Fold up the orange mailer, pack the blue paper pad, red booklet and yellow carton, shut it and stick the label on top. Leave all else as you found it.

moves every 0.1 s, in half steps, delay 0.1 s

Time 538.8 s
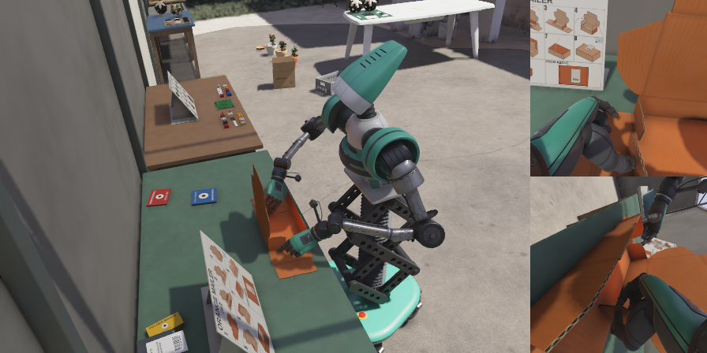C532 R484771618442580485521498402000t516534607i520548606m506545563r490543556l478542550e543725722 L505768555465577554584500554051t514498624i515408626m506457574r490460566l478461559e626743531

L478500552500528500500
L477500550500524500500t502500500
L476502554502524500500t502501500
L477502548502522500500i502501500
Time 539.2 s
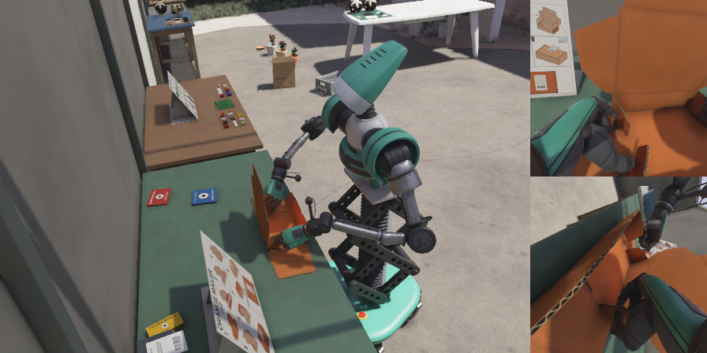C532 R484771619442580486521498402000t516534607i520548606m506545563r490543556l478542550e543724722 L501768566478577560594500534050t515497624i514407625m506457574r490460566l478461559e617743526

L484500533500512500500
L493500519500504500500
L513500511t501502500
L531500510
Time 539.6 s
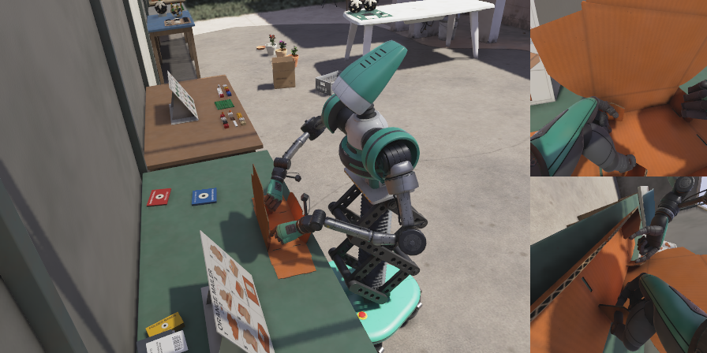C532 R484771619442580486521498402000t516534607i520548606m506545563r490543556l478542550e543724722 L498768574484577562597500524049t516497624i515409625m506457574r490460566l478461559e610744526

L528502502t500502500
L517502491t499502500
L504500470
L495502452i500499500
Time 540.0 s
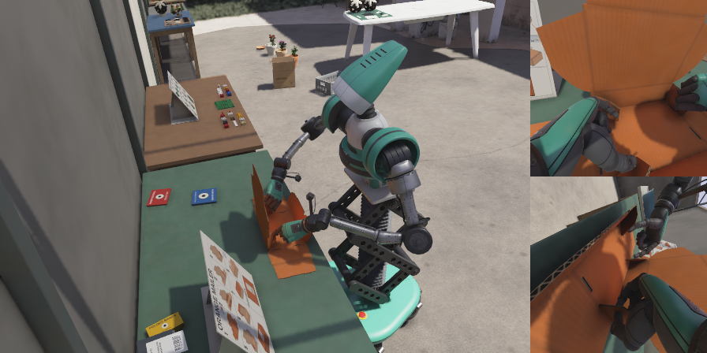C532 R484771619442580486521498402000t516534607i520548606m506545563r490543556l478542550e543725722 L504768574484577562597500525050t517498624i515409625m506457574r490460566l478461559e616743525

L490502447t499501500
L494500450t499501500
L499500460t499500500
L504498468
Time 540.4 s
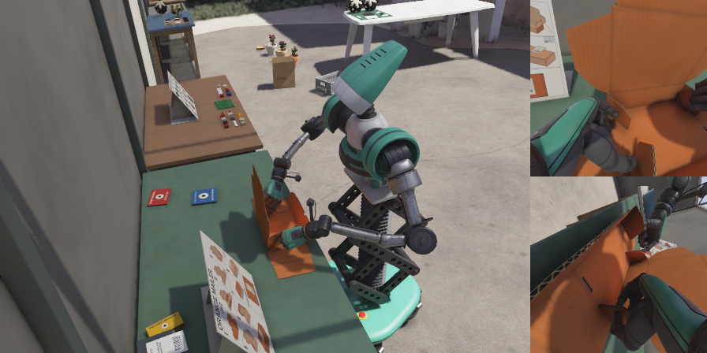C532 R484771619442580486521498402000t516534607i520548606m506545563r490543556l478542550e543724722 L503768564484577562597500525052t515499624i515408625m506457574r490460566l478461559e616738519

L509492459t500499500
L512486449
L509488463
hold
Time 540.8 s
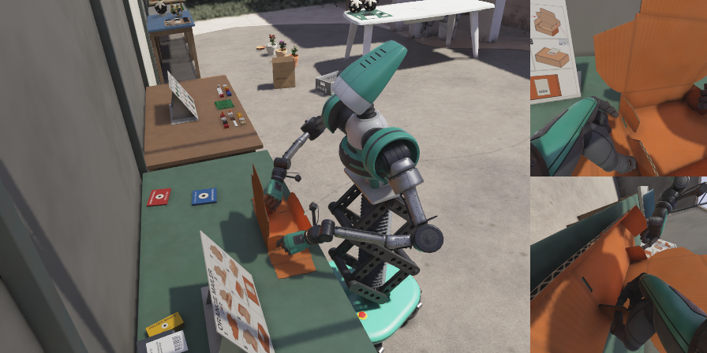C532 R484771619442580485521498402000t516534607i520548606m506545563r490543556l478542550e543724722 L505766555484577562597500525052t515499624i515408625m506457574r490460566l478461559e619733514

L498500500
hold
hold
L502498478492518505500t500498500i500503499
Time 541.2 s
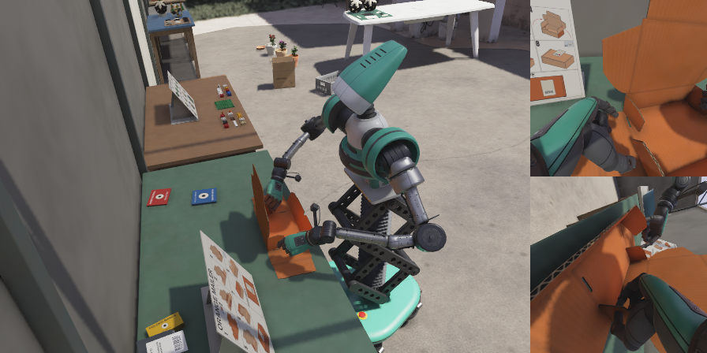C532 R484771619442580485521498402000t516534607i520548606m506545563r490543556l478542550e543724722 L505766553484577562597500525051t515498624i515408625m506457574r490460566l478461559e620732513

L507494457487534511500t500495496i499508490
L505492456483542515500t500490489i500513483
L502496468481546517500t501488485i500509487
L500500474479548518500t501489496i501505501m500500499r500500499l501500499
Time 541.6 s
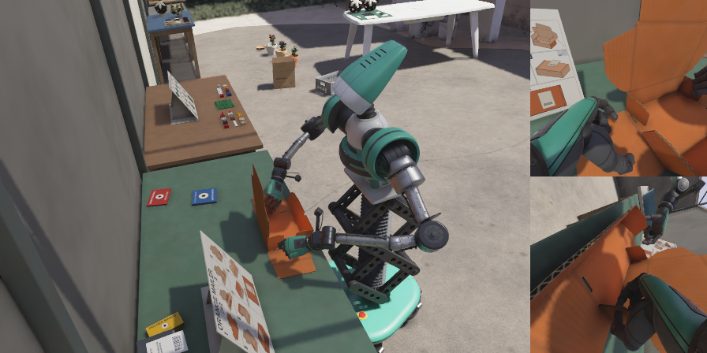C532 R484771619442580486521498402000t516534607i520548606m506545563r490543556l478542550e543724722 L507765547491581558600508504040t515492621i515418617m506457574r490460566l478461559e619725506

L502502476479548516500t499501497i500500497m499500500r500499500l501500500
L502502478481548515500t499499497i500500499r500499500
L502502478481548517500t500491494i501509495m500500498r500500499l500500499
L502502478479548518500t500500496i500499497m501500500r500500501l500500501
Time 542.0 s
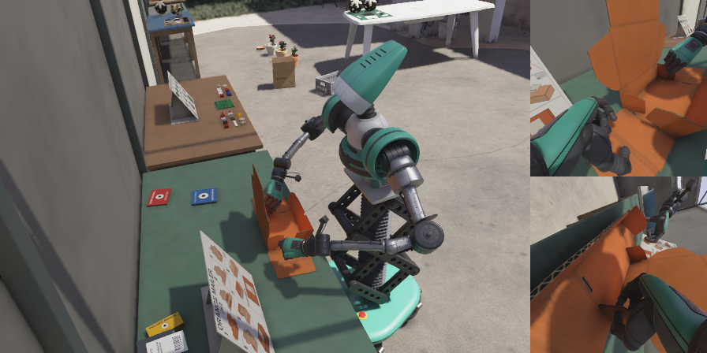C532 R484771619442580486521498402000t516534607i520548606m506545563r490543556l478542550e543724722 L508765541499588547593518467032t515486613i516422610m506457574r490459566l479461559e613724504

L502502476479548516500t500499500i500502499r500501500l500501500
L502502476479548516500t501504498i500495498m500500501r500500501l500500501
L504502478481548517500t501502498
L504502478481548515500
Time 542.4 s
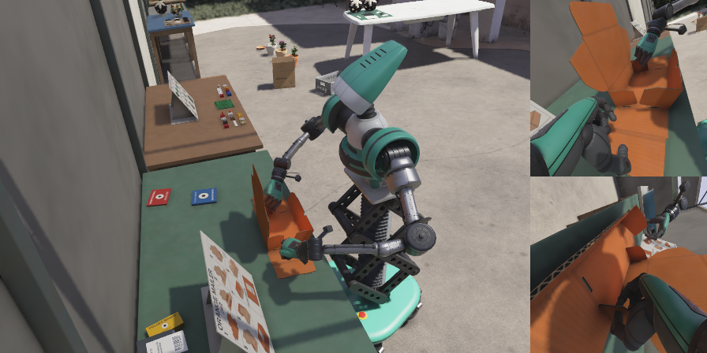C532 R484771619442580486521498402000t516534607i520548606m506545563r490543556l478542550e543724722 L509765536502594533572522434028t515483609i516424609m507457574r490460566l479461559e606724503

L504504478479548516500t500501499
L504512478479548516500
L505528480481544515500
L501550486489528511500
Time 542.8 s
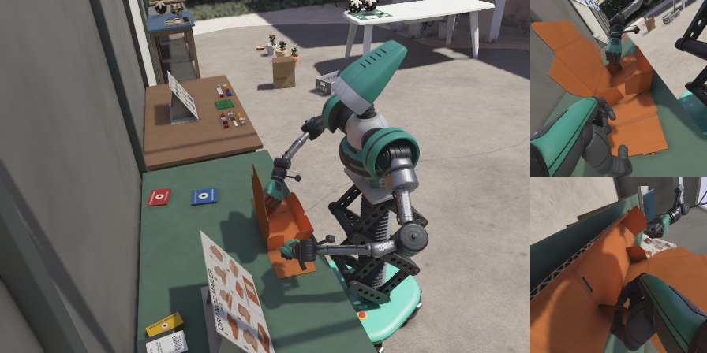C532 R484771619442580486521498402000t516534607i520548606m506545563r490543556l478542550e543724722 L511767531499598519541517410030t516484607i516422607m506457574r490460566l479461560e600724502

L500564496494512504500
L498558502
L496538504
L495520510
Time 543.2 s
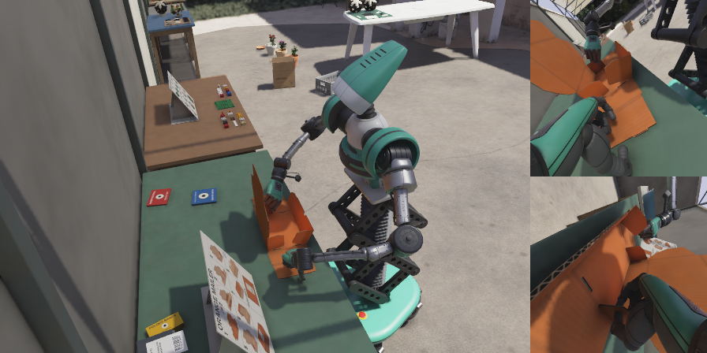C532 R484771619442580486521498402000t516534607i520548606m506545563r490543556l478542550e543724722 L511778529496599513527514405030t516484607i516422607m506457574r490460566l479461560e598727505

L493510519
L494510525
L494510523
L495510516
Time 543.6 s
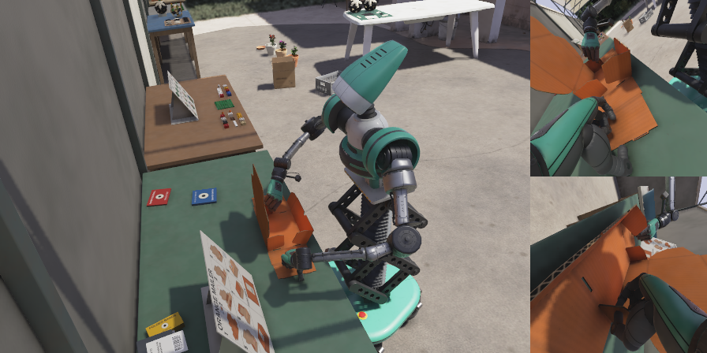C532 R484771619442580485521498402000t516534607i520548606m506545563r490543556l478542550e543724722 L510780532496599512528513405030t516484607i516422607m506457574r490460566l479461560e597728506

hold
hold
L490502505520502503500
L482496503535504508500t500498500
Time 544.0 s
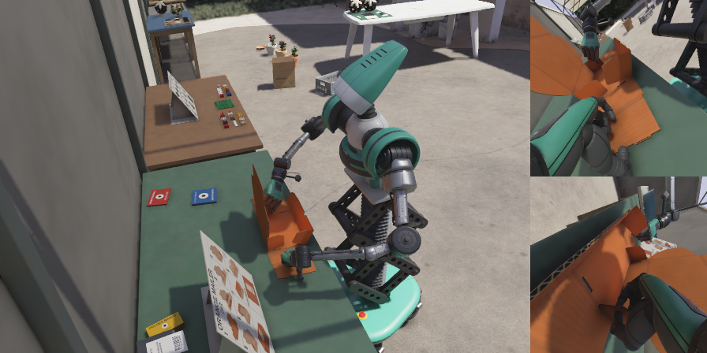C532 R484771619442580486521498402000t516534607i520548606m506545563r490543556l478542550e543724722 L510780533496599512528512405032t516486607i516422607m506457574r490460566l479461560e597728506

L484492501541504509500
L492490501543502509500t497497499
L494488500543500509500t496496499
L496484502543500511500t495495498
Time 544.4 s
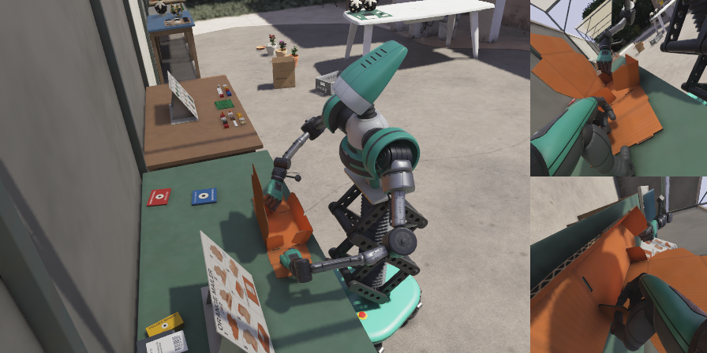C532 R483771619442580486521498402000t516534607i520548606m506545563r490543556l478542550e543724722 L508777533491593537525538411033t519487608i516422607m506457574r490460566l479461560e594732509

L496478504543500511500t495495498
L495474508541502509500
L493470513530502506500t497496498
R502520498500500498500 L491468521522502504500t498496499
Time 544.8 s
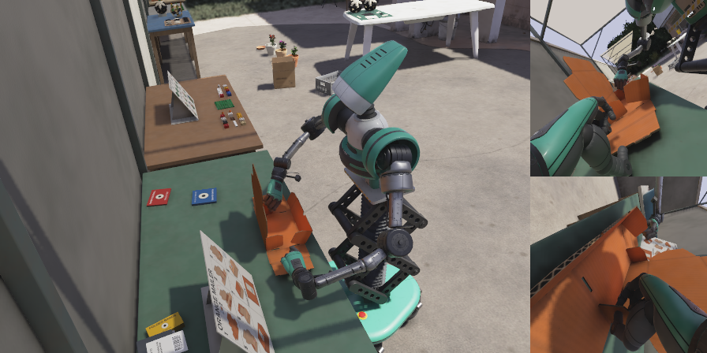C532 R483771619442580486521498402000t516534607i520548606m506545563r490543556l478542550e543724722 L508772532485577562521564426031t515485607i516422607m506457574r490460566l479461560e591735512

L490466527514500503500
L488470533508500501500e508502501
L489476537t499500500
L488476535
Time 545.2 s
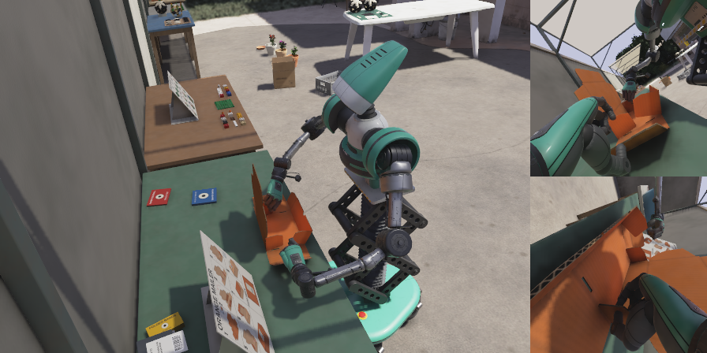C532 R483771619442580486521498402000t516534607i520548606m506545563r490543556l478542550e543724722 L507764537484570569519571432028t514482606i516422607m506457574r490460566l479461560e592736513

L491474537t501501500
L489472541
L487468545t502501500
L485466549500500500500
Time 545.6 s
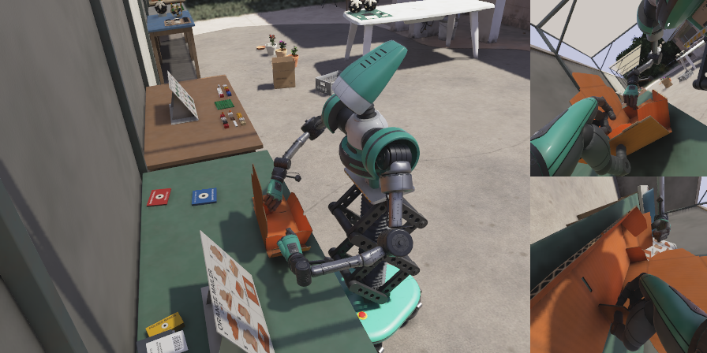C532 R483771619442580486521498402000t516534607i520548606m506545563r490543556l478542550e543724722 L505759545484570570519571433029t514483606i516422607m506457574r490460566l479461560e593737514

L484462553496500498500t502502500
L484464561494500496500t501501500
L483468569492500497500
L481474572490500497500t501500500e484498499
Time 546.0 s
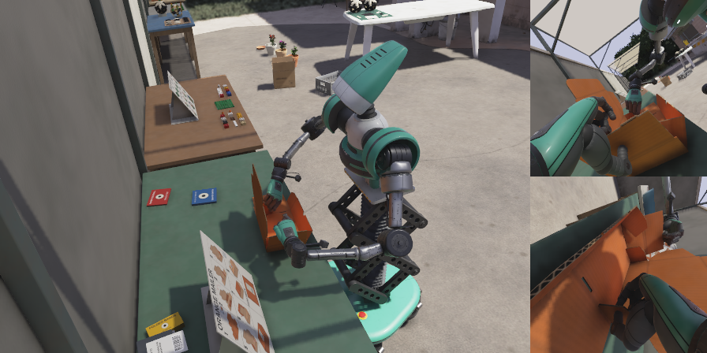C532 R483771619442580486521498402000t516534607i520548606m506545563r490543556l478542550e543724722 L502750556484572567520569430031t516485607i516422607m506457574r490460566l479461560e593737515

L479484572488500497500
L479494570486498495500
L481506570486498495500t501495499
L482514559486500495500
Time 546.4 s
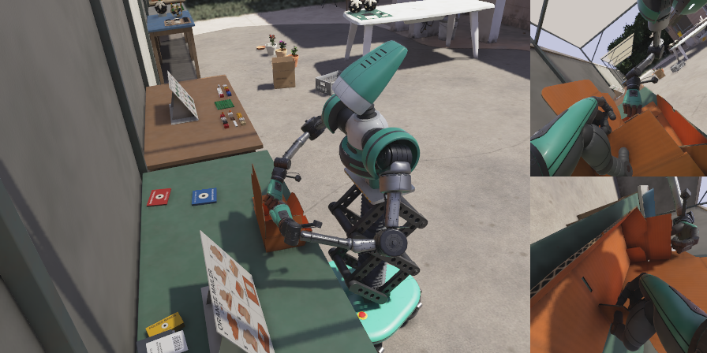C532 R483771619442580486521498402000t516534607i520548606m506545563r490543556l478542550e543724722 L499746571486580559521560423033t516487608i516422607m506456574r490459567l479461560e588736515

L490510535t500497499
L495506512498500500500
hold
hold
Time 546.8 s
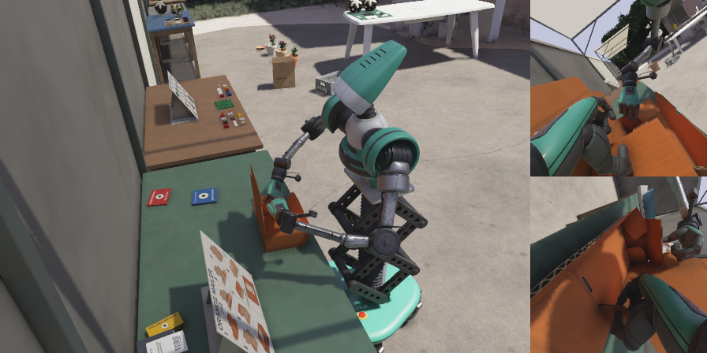C532 R483771619442580486521498402000t516534607i520548606m506545563r490543556l478542550e543725722 L497748579488584553522554419029t516483607i516422607m506456574r490460566l479461560e584737516

L503496462510502501500
L509492423520504505500t500501500
L513498401524504504500
L514504391524504504500
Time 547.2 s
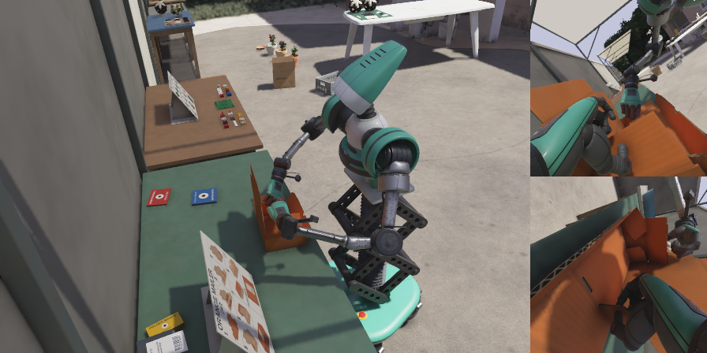C532 R483771619442580485521497402000t516534607i520548606m506545563r490543556l478542550e543725722 L498747572487580559520560423029t516483606i516422607m506456574r490460566l479461560e587737515

L518508384522502504500t500502500
L522512382516500503500e513484481
L532516387506496496500
L543518399497490488500
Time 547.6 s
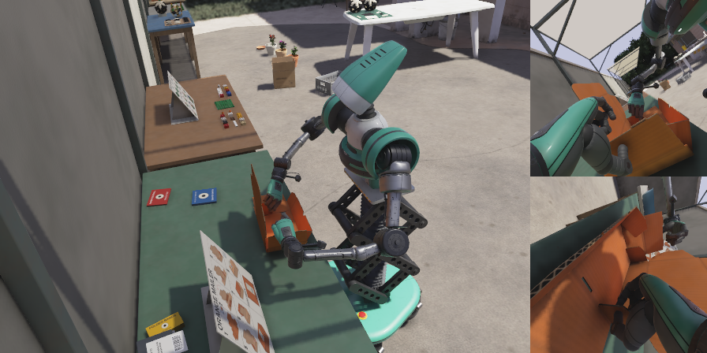C532 R483771619442580485521497402000t516534607i520548606m506545563r490543556l478542550e543725722 L502748549486569571517572433030t516484607i516422607m506456574r490460566l479461560e590735513

L559530428500478476500
L573542457506468468500
L578548474509464463500
L577548479511464463500
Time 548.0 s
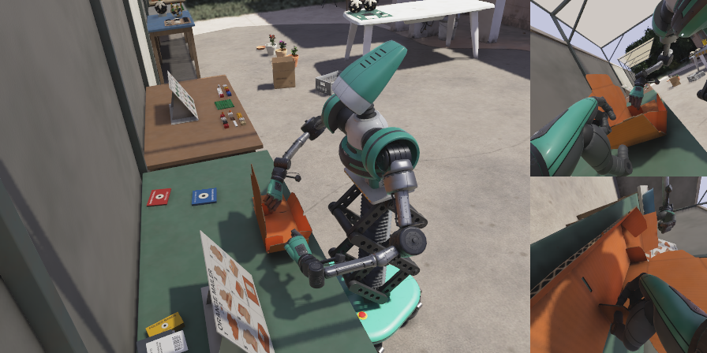C532 R483771619442580485521497402000t516534607i520548606m506545563r490543556l478542550e543724722 L514754533486571569539568438030t516484607i516422607m506456574r490460566l479461560e605732509

L577550481513464463500e601476513
L571546483512466465500
L543530489506480477500
L514512497
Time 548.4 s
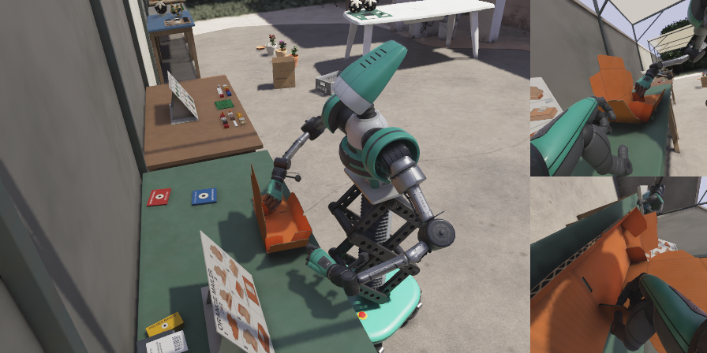C532 R483771619442580485521497402000t516534607i520548606m506545563r490543556l478542550e543725722 L531764528486569571570558459030t516484607i516422607m506456574r490460566l479461560e627727511

hold
L498502500500500500500
hold
hold
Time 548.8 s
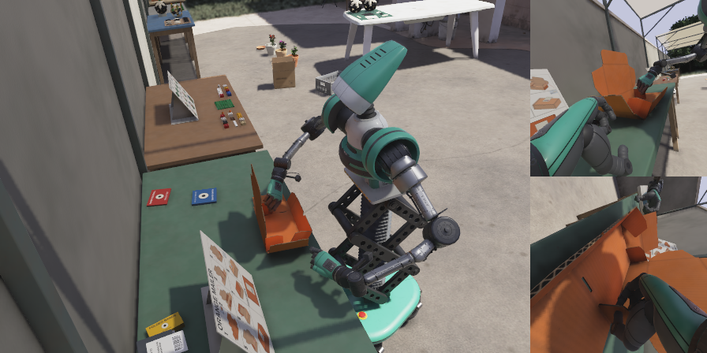C532 R483771619442580485521497402000t516534607i520548606m506545563r490543556l478542550e543725722 L533765528486568572573556461030t516484607i516422607m506456574r490460566l479461560e629727512

Lt500502504i499497506m500500505
Lt503509512i500488514m499497521r500502512l501501504
Lt500518516i502479516m498475542r498491538l501500525
Lt499522512i504478510m498452544r497455554l497477546
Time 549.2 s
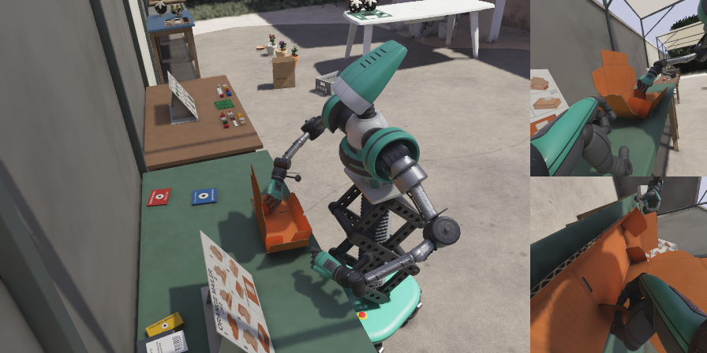C532 R483771619442580485521497402000t516534607i520548606m506545563r490543556l478542550e543725722 L533765528485568572573556461035t517487612i515417614m506457581r490461569l479461561e629727512

Lt498518505i505486503m499442529r496438542l492443540
Lt499510500m500465511r499448518l492440519
Lt499505499i502499500m500481500r501476501l496462500
Lm500492499r501487498l500485495
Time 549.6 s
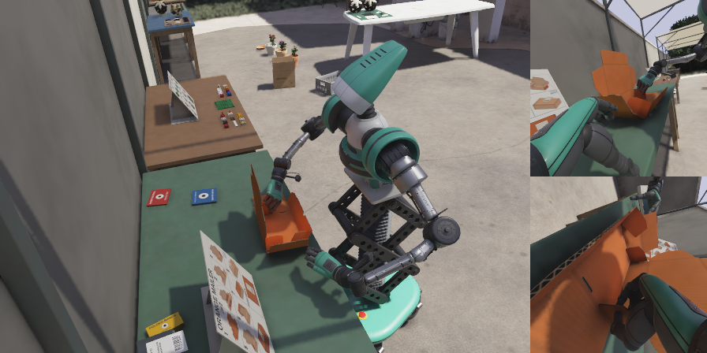C532 R483771619442580485521497402000t516534607i520548606m506545563r490543556l478542550e543725722 L533765528486568572573556461096t516510624i520395624m504401626r487406624l473414609e629727512

Lt499501500m500494499l500492496
hold
L496500502502500500500t500497501i500503501m500504500r500502499l500503502
L489496513508500501500t500492501i500508501m500510500r500509500l500508504
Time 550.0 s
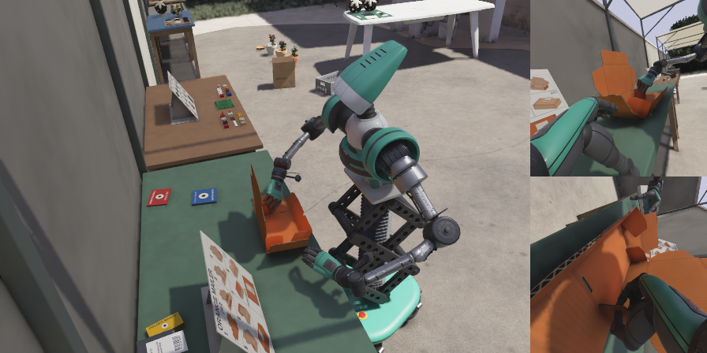C532 R483771619442580485521497402000t516534607i520548606m506545563r490543556l478542550e543725722 L533765528486568572573556461096t515512623i521394624m504394625r488393622l472398603e629727512

L484492525514500503500t500487501i500511501m500512500r500512500l501509504
L482492533518500503500t500488500i500511500m500511500r500511500l500502501
L484492535518500503500t500495501i500502500m500501500r500506500l500501501
L486494535518500503500t500482501i500510501m500506500r500503500l500501501
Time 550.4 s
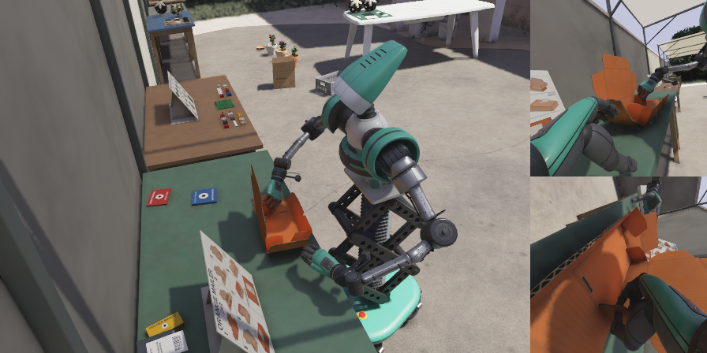C532 R483771619442580485521497402000t516534607i520548606m506545563r490543556l478542550e543725722 L531764533484561577572561466079t515500624i521406625m504406625r488405622l472406607e628730514

L486494533518498505500t500496500i500501500m500501500
L487494537518500505500t500485499i500508500m500505500r500501500e495518518
L485492541518500503500t501478497i500512500m500507500e493518519
L483492549520500503500t500507499i500498499m499500500e494522525
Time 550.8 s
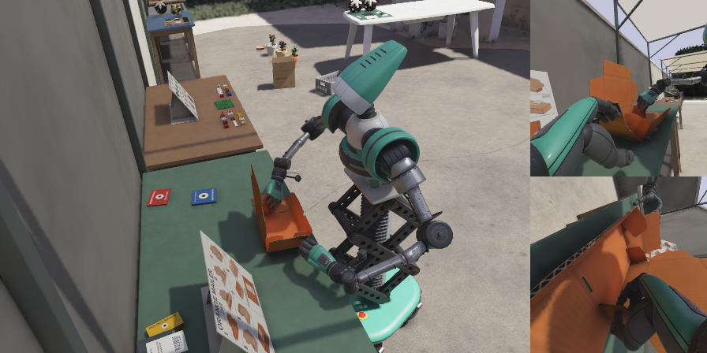C532 R483771619442580485521498402000t516534607i520548606m506545563r490543556l478542550e543725722 L528762541483550585570567475065t515490625i521411626m504409625r488408622l473408608e626734518

L484494557520500505500i500493499m500498500e496526530
L486496561518500505500i501488499e496524530
L486498557514500503500t500508500i501492499
L486500553510500501500
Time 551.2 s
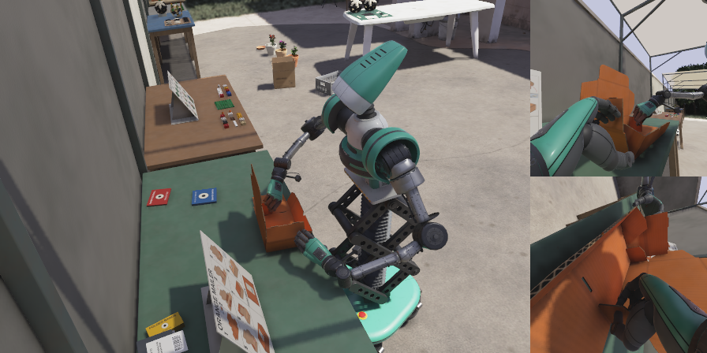C532 R483771619442580485521497402000t516534607i520548606m506545563r490543556l478542550e543725722 L525760554482536591568572485069t515494624i521410625m504410625r488408622l473409608e625739524

L487500549506500502500i500497500
L489500545i500500501
L491498543502500500500i499503501
L491496541
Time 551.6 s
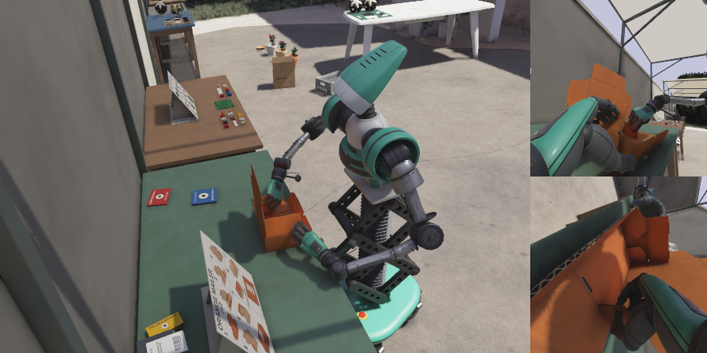C532 R483771619442580486521498402000t516534607i520548606m506545563r490543556l478542550e543725722 L523759564481531593567573489074t515497624i521405625m504410625r488408622l473409608e624743529

L489496537500500498500i500503500m500499501
L482498523
L474502506r499503501
L470504496e473504488
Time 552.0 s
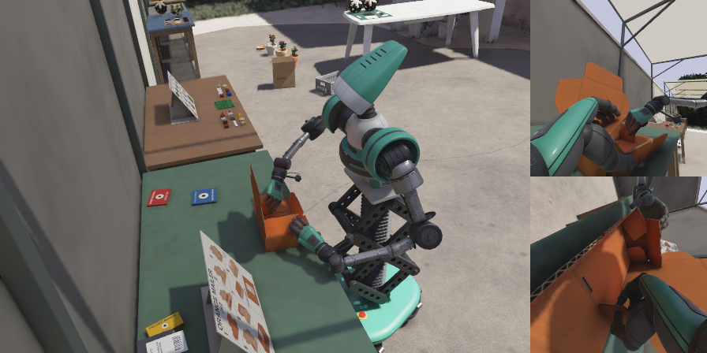C532 R483771619442580486521498402000t516534607i520548606m506545563r490543556l478542550e543725722 L521757571480530593567573490074t515498624i521409626m504409626r488406621l473409608e624744532

L468504494m500501500r498504501
L467504492t499499500
L469506492t498499500r498504500
L480506495t497499500
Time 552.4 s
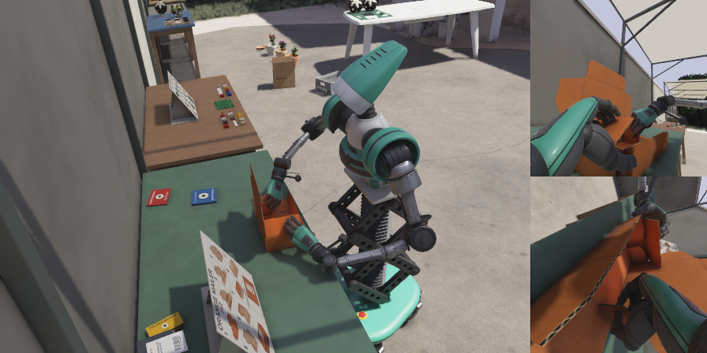C532 R483771619442580486521498402000t516534607i520548606m506545563r490543556l478542550e543725722 L515757570481530593567574490074t517498624i521409625m504409626r489408622l473409608e618745530

L490506497
L494506498t496499500r498503500
hold
L496506498494500498500t495498500r497503500
L504504498476504502500
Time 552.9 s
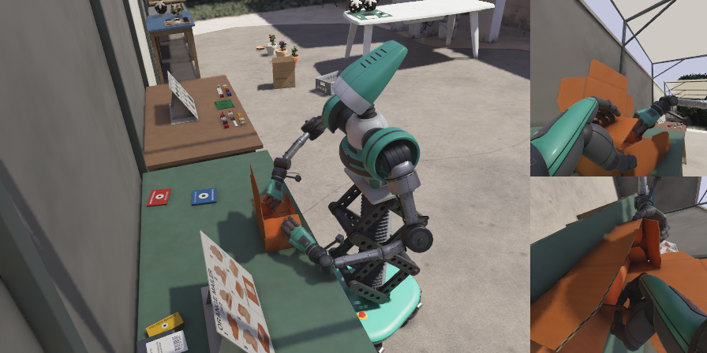C532 R483771619442580485521498402000t516534607i520548606m506545563r490543556l478542550e543725722 L513757570481530593567573490074t517498624i521409625m504409626r488409621l473409608e616746530

L512502495456508505500t494497500
L516500493448514508500r499505501
L518502493449518512500e500458440
L519504491453524519500r501505501
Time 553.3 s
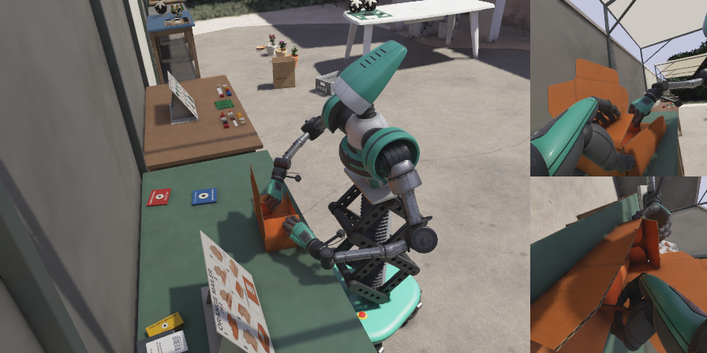C532 R483771619442580485521497402000t516534607i520548606m506545563r490543556l478542550e543725722 L515757569483552584563571468073t514497625i521409625m504408626r485408621l473408608e618741523

L519506487460530525500
L503506486466534526500t502501500m500503499
L483504487474534526500t503501500m500504499r501499500
L463504491485528521500t503501500m500505500r501497500
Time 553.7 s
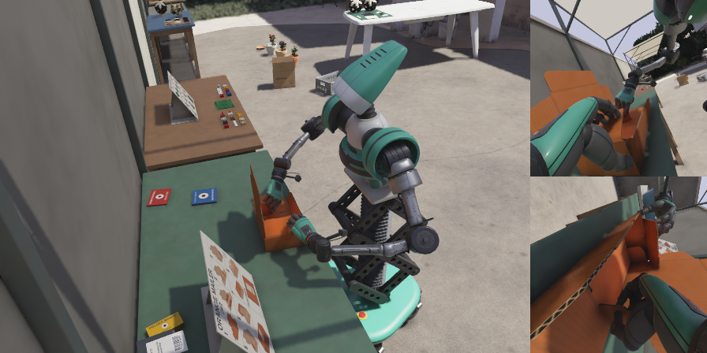C532 R483771619442580486521497402000t516534607i520548606m506545563r490543556l478542550e543725722 L518758566486572568540567437073t512496624i521409625m504406625r486412622l473409608e614736515

L449504492497520516500t502501500m500505500
L444502496505512514500
L446502498507508510500
L466502500504504504500m499501501
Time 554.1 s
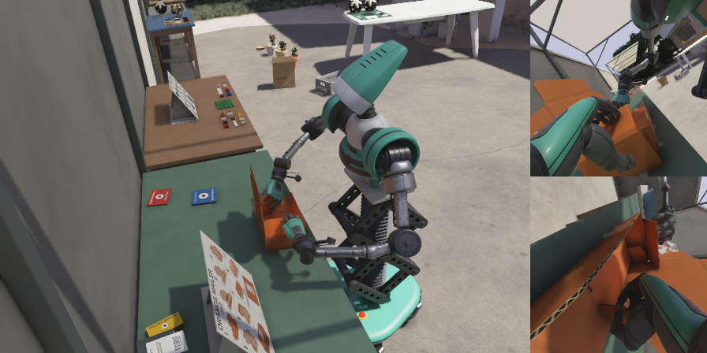C532 R483771619442580486521498402000t516534607i520548606m506545563r490543556l478542550e543725722 L509758565486572568520569430072t515497624i521409625m505410624r487409622l473408608e599739516

hold
hold
Lm499500501
L496502500t500498500i500503500m500504501r500502499l500503501
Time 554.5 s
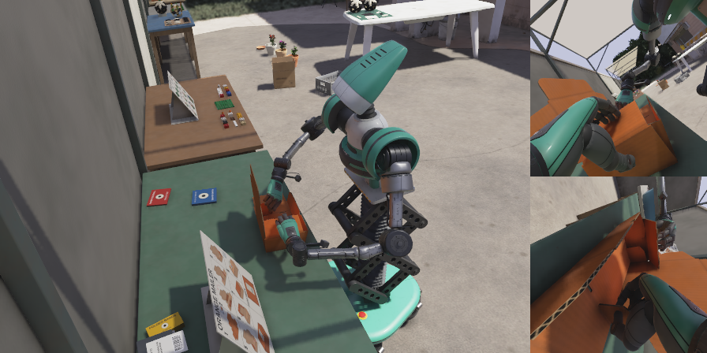C532 R483771619442580486521498402000t516534607i520548606m506545563r490543556l478542550e543725722 L505758565486570570517571432072t515497624i521409625m504411625r487409622l473408608e595740518

L496502502502500500500t500496500i500505500m500505500r500504499l500505501
L496504504506500500500t500496500l500505501
L496508506t500496500i500505500m500505500r500505500l500502500
L497510508498500498500t500496500i500505500m500505500r500505500l499499499
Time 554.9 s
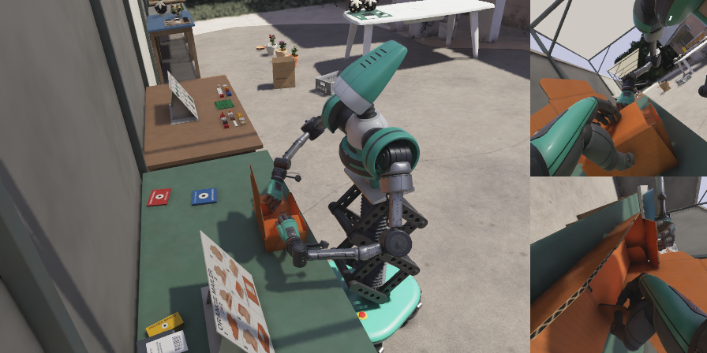C532 R483771619442580485521497402000t516534607i520548606m506545563r490543556l478542550e543725722 L505758566486568572517573434065t515494624i521414625m504413625r487413621l473417611e594740518

L495514508488500495500t500496500i500505500m500505500r500505500l499497498
L494518506479500489500t500501500i500505500m500505500r500505500l499496498
R502520502 L494518506477500488500i500505500r500505500l499496498
L494518506477500488500t500499500i499500500m499500500r500503500l499491498
